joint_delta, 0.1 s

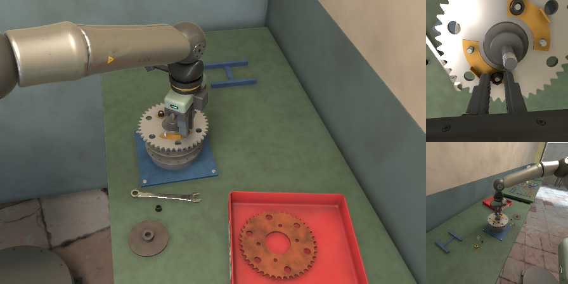R joints 42 55 65 92 -52 69 -110, 601 -15 123, 0 0 -100, 58 81 0, 17. Torso joints 536. Camera 487 -669 777, 18 66 -73, 97 -22 4

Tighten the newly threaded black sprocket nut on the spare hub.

R500500500500500500501483
